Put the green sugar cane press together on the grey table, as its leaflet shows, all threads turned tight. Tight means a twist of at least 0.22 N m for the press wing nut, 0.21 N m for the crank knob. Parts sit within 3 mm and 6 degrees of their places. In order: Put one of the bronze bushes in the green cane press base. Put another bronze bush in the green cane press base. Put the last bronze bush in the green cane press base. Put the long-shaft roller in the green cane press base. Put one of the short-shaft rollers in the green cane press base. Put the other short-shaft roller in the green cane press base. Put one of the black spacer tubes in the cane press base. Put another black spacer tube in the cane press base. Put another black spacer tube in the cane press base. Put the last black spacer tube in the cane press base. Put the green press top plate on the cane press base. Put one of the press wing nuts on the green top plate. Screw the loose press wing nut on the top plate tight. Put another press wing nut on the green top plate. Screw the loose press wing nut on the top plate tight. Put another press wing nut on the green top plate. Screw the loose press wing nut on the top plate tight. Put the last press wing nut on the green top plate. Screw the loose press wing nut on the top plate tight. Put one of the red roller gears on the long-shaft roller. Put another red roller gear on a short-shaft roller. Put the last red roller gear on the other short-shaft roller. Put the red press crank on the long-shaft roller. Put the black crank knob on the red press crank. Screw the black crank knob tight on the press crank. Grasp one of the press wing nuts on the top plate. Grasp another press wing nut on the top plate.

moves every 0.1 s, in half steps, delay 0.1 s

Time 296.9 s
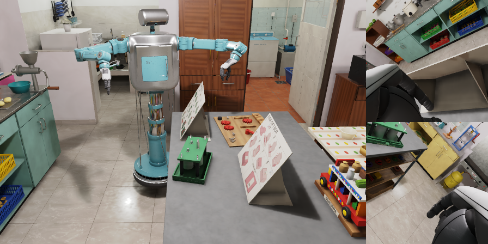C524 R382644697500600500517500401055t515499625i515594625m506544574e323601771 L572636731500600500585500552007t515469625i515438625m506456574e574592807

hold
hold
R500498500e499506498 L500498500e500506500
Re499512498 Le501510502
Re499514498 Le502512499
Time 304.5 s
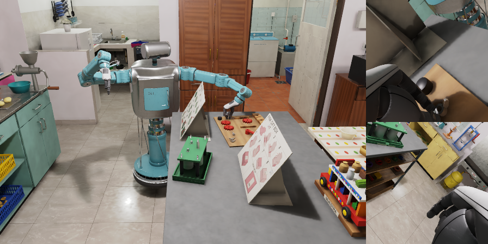C524 R382644697500600500517500401055t515499625i515594625m506544574e329640752 L581708732500600500600500502000t515461625i516445626m506456574e575655790

L500482500t501488495i501511495m500500497
L500474500t501489496i502510496m500500497
L500468500t501488496i502511496m500500497
L500466500t501489496m500500497
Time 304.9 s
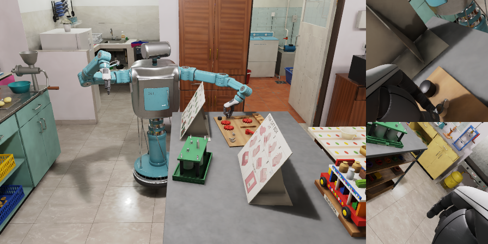C524 R382644697500600500517500401055t515499625i515594625m506544574e329640752 L581704732500600500600500502000t515459624i516445626m506456572e575654790

L500472500m500500497e501484498
L500480500e500488500
Lm500500497e500494500
hold
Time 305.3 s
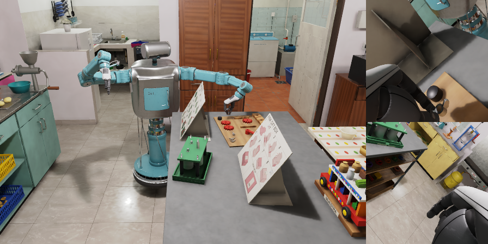C524 R382644697500600500517500401055t515499625i515594625m506544574e329640752 L581698732500600500600500502000t515459624i516445626m506456568e575651790

hold
R497486503 L489484499500498500500m500500497
R493472504 L479468498500492500500
R493470506 L466450499500486500500
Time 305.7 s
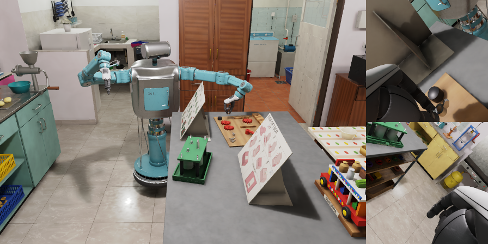C524 R381643698500600500517500401055t515499625i515594625m506544574e329640752 L581697732500600500600500502000t515459624i516445626m506456566e575651791

R495478505502500499500 L454436498501484502500m500499498
L443422497501480502500
L437412497500478500500
R500500500 L435406497500476500500
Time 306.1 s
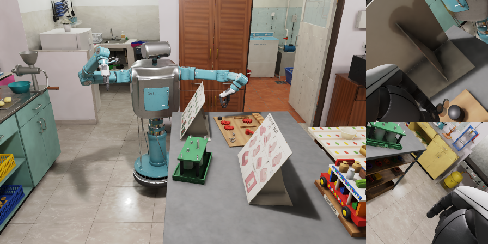C524 R380638698500600500517500401055t515499625i515594625m506544574e330638751 L571683731500600501599500514000t515459624i516445626m506455563e578648797

L435404497501476502500e501472512
L434406495501476502500e498468501
L434408495502476501500e495468497
L432408496501474502500
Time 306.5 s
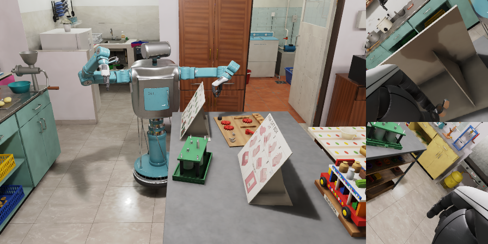C524 R380638698500600500517500401055t515499625i515594625m506544574e330638751 L557663730500600500595500532000t515459624i516445626m506455563e578642799

L431408496501474502500
L424420496501472502500
L412436495501468502500
L399456495501462502500
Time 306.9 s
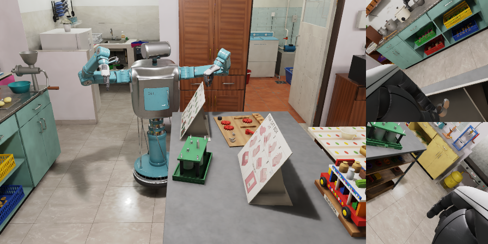C524 R380638698500600500517500401055t515499625i515594625m506544574e330638751 L542644729500600501587500550000t515459624i516445626m506455563e576635796

L391474495501458502500e489472489
L391482495501458502500e483464484
L393484496499460502500t502490497
L409486494499466504500
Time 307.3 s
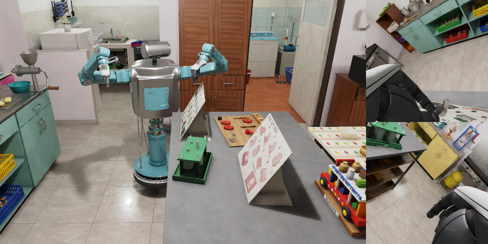C524 R380638699500600500517500401055t515499625i515594625m506544574e330637751 L519636728499600501569500573000t515459624i516445626m506455563e573627792

L428488495501474504500
L452492499501482502500
L469496500498488501500
L485498500
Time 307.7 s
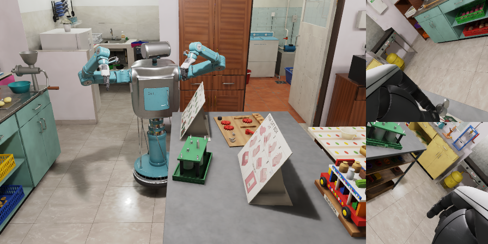C524 R380638698500600500517500401055t515499625i515594625m506544574e330637751 L503634727498600500553501585000t515459625i516445626m506455563e567621786

hold
hold
hold
L500500500 B500498505
B501495513
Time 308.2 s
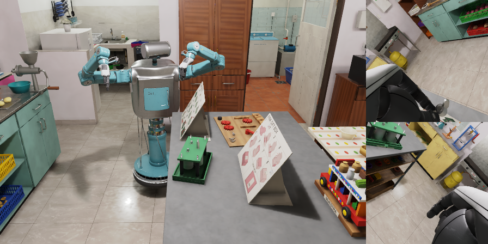C524 R380638698500600500517500401055t515499625i515594625m506544574e330637751 L501634727497600500550502586000t515459625i516445626m506455563e567620785

B501492521
B502489529
B502486538
B503483546
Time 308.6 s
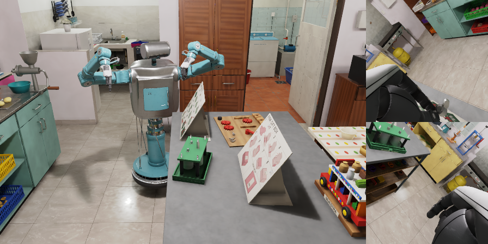C524 R386638694500600500523500403055t515499625i515594625m506544574e332638744 L504634730497600499545502589000t515459625i516445626m506455563e566620792

B503481553
B504479559
B505476565
B505474569
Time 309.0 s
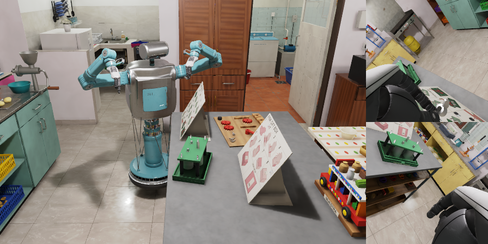C524 R401638683500600501538500408055t515499625i515594625m506544574e340637724 L512634738497600499530502595000t515459625i516445626m506455563e563620809

B505473573
B505473576
B506472578
B506471579
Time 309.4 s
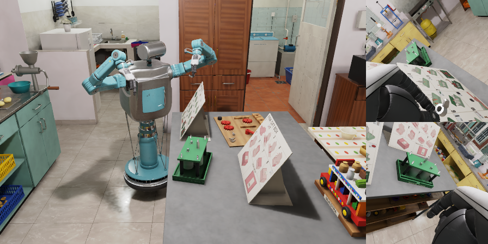C524 R424638673500600501558501419055t515499625i515594625m506544574e356637699 L520634751498600498508502600000t515459625i516445626m506455563e554620832

R499500498 B506471580
B506472579
B505473576
B505474573
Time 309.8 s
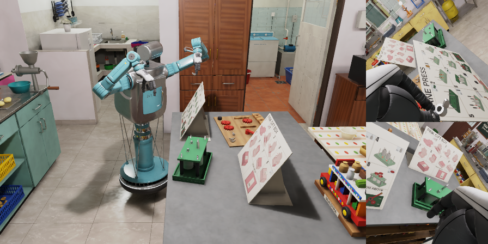C524 R452638668500600501576501435055t515499625i515594625m506544574e380637676 L526634768498600498483502599000t515459625i516445626m506455563e539620854

B505475570
B505476565
B504478560
B503480554
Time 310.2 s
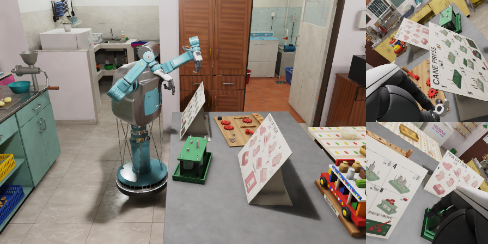C524 R478638670500600501589501454055t515499625i515594625m506544574e405637662 L527634783499600497462502592000t515459625i516445626m506455563e521620870

B503483546
B502486538
B502489531
B501492523
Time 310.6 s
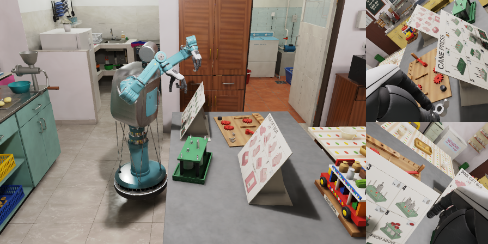C524 R494638674500600500594501467055t515499625i515594625m506544574e423637655 L526634793499600497449502586000t515459625i516445626m506455563e507620879

B501495514
hold
B500498501
B499494502
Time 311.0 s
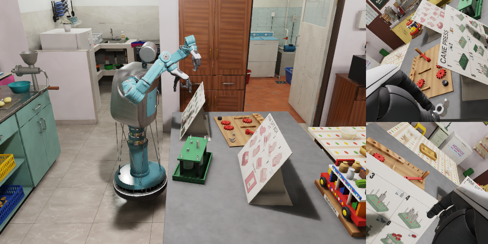C524 R499638676500600500596500472055t515499625i515594625m506544574e430637654 L526634796499600497445502583000t515459625i516445626m506455563e503620881

B499488505
B498483507
B498479508
B498475510
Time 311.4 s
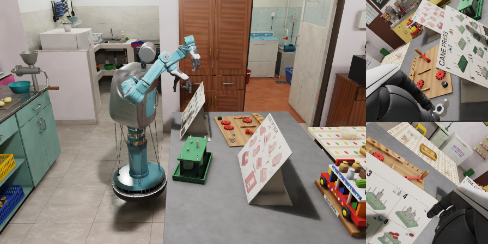C524 R499638673500600500596500473055t515499625i515594625m506544574e430637650 L524634794499600497443502582000t515459625i516445626m506455563e500620878

B498471512
B498467513
B498462514
B497458516
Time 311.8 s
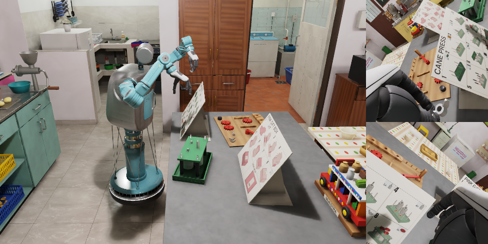C524 R499638664500600500597500476055t515499625i515594625m506544574e430637639 L519634786499600497441502580000t515459625i516445626m506455563e492620869

B497455518
B497452520
B497448521
B496445522
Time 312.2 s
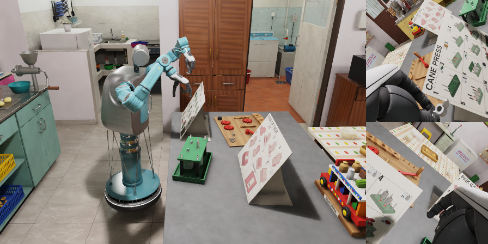C524 R499638650500600500598500482055t515499625i515594625m506544574e432637621 L513634773500600497436502577000t515459625i516445626m506455563e481620855

B496442523
B496439524
B496437525
B496435526
